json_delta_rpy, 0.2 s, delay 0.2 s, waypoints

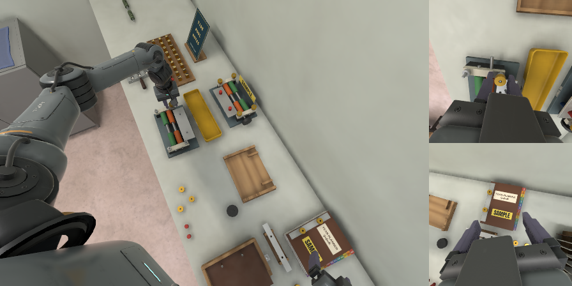R 331 -300 202, 57 0 -82, 0 -100 0, 94. L 454 528 79, 0 0 -100, 87 -50 0, 32. Base. Head 42 69. Camera 202 37 902, 27 24 -93, 66 -75 0

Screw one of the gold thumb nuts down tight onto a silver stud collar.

{"right": {"position": {"x": -0.3, "y": -0.1, "z": -0.8}}, "left": {"position": {"x": 0.0, "y": 0.0, "z": -0.4}, "rotation": {"roll": 0.0, "pitch": 0.0, "yaw": -8.1}, "grip": 0.00}, "base": {"forward": -0.1, "left": 0.0, "turn_left": -0.1}}
